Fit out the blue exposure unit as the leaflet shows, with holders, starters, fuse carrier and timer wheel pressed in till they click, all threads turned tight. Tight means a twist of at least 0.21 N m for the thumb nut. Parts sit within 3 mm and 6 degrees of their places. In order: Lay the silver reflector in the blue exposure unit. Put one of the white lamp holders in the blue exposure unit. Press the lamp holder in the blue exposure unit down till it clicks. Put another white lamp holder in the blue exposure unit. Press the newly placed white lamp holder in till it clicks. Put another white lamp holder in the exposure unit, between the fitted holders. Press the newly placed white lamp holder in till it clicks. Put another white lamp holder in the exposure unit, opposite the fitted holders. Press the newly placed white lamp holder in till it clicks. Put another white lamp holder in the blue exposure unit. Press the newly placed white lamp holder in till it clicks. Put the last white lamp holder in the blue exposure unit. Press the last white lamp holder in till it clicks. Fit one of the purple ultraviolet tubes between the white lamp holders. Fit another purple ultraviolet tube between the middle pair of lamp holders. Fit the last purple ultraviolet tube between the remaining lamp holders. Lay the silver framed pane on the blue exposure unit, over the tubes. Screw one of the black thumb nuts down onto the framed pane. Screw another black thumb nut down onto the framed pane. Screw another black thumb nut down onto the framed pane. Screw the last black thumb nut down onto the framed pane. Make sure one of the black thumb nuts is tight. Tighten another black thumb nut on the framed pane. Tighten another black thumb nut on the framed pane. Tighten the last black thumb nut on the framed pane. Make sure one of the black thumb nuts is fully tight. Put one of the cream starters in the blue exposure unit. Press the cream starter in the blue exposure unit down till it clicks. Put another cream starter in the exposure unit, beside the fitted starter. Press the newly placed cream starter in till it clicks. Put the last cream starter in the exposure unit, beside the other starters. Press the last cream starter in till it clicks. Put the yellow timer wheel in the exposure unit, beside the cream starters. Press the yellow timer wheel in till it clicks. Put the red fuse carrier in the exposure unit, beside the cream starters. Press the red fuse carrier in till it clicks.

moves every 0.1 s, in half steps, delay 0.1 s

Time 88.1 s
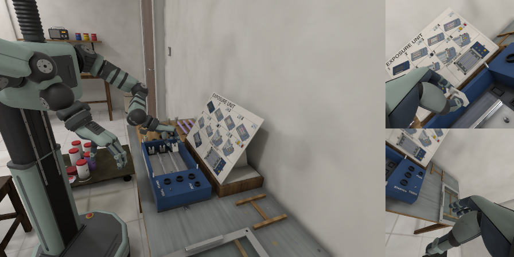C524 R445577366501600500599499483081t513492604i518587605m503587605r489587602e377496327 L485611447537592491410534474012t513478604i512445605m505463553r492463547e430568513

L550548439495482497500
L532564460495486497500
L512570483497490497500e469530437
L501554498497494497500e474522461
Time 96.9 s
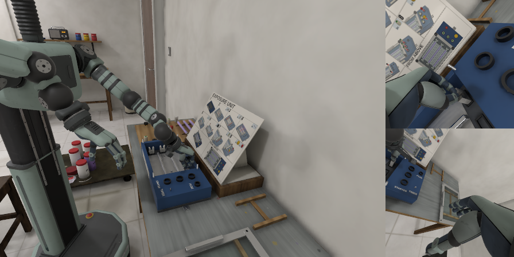C524 R444577366502600500599498484081t513492604i518587605m503587605r489587602e378496327 L498628432501600502407501464000t513466603i514455603m505464563r492466556e430570481

Lt500518504i497480504e515472484
L495520503t500503501i499494502m500500499r500500499e514472482
Lt501496499i500502500m500500497r500500497e513468478
Lt501494498i501504499e511468475
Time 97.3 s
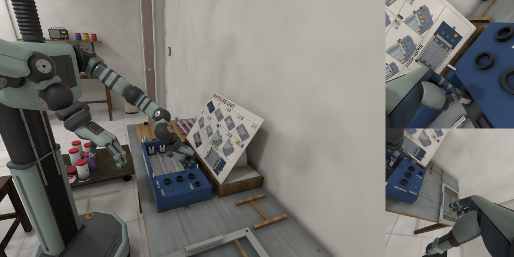C524 R444577366502600500599498484081t513492604i518587605m503587605r489587602e378496327 L498628432501600501407501464000t513466602i514455603m505464563r492466556e434563479

L493520504m500500497e508468472
L493518506501500504500m500500497r500500498e505470470
L493518506i500503499r500500498e501476469
Lt501495499m500500497r500500498e497480468
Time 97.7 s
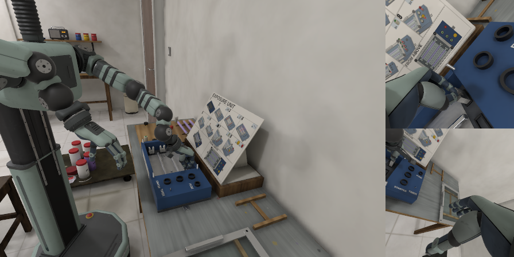C524 R444577366502600501599498483081t513492604i518587605m503587605r489587602e378496327 L499629432501600501407501464000t513464602i515457602m505464559r492466553e436555474

Lt501496499r500500498e495482468
L491512506t501502501i500497501m499500500r500499500
L493504506t501513502i499487503m500501503r500500503e500492490
L493490506t500521503i498481503m500500504r500500505
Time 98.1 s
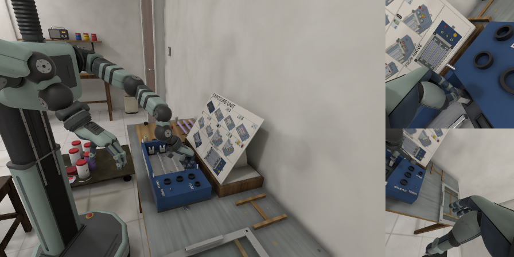C524 R444577365502600501599498483081t513492604i518587605m503587605r489587602e378496327 L499628432500600501407501464000t512463602i514456602m505463557r492466551e437550469

L491474506500498502500t500524503i498479503m500500504
L478470528500494502500t500523502i498479502m500499503
L463470552499488504500t500508500i499493500m500500502
L449478573499484504500i500499500
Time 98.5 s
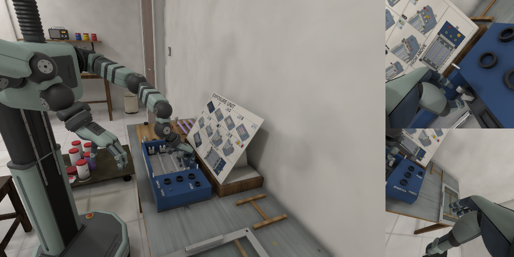C524 R445577365501600501599499484081t513492604i518587605m503587605r489587602e377496327 L497624434499600502407500462022t513484605i513436605m505464561r492466555e439547473

L443486583497482505500t500498500i500503500e515496573
L446488584495480503500e519462563
L447488588497478503500e519438557
L440492594497478505500e513438557
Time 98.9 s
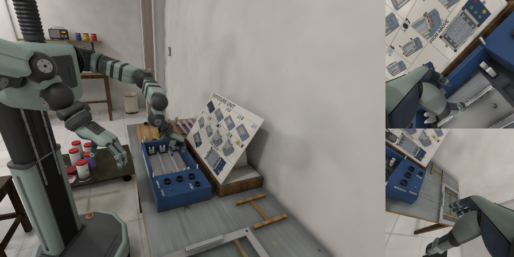C524 R445577366501600500599499484081t513492604i518587605m503587605r489587602e377496327 L486621450497600498413496451024t513486604i512435605m505464562r492466555e444544489

L436494597497476507500e507444558
L434496597497476507500e501456559
L436496595496478507500e495458559
L438496594496478507500e493454559
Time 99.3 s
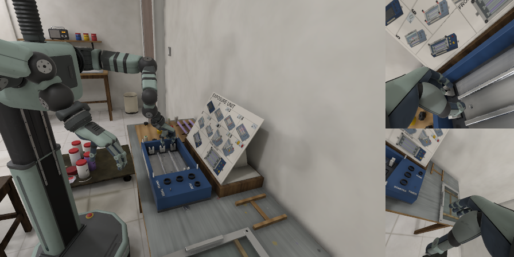C524 R445577366501600501599499483081t513492604i518587605m503587605r489587602e377496327 L473619470495600494422492437023t513486604i512436605m505464562r492466555e445532503

L442496594497478505500e487452552
L449498582497482505500e489458542
L462498564499486506500e490458527
L469500554499488506500e490466521
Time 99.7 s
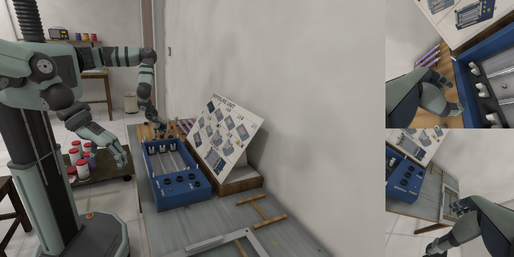C524 R445577366501600501599499484081t513492604i518587605m503587605r489587602e377496327 L460619489492599490433487427023t513486604i512436605m505464562r492466555e443521515

L470500556499486506500e487482534
L470498573499484504500e476494563
L469498596497482505500e458490592
L471498607495480503500e443490601
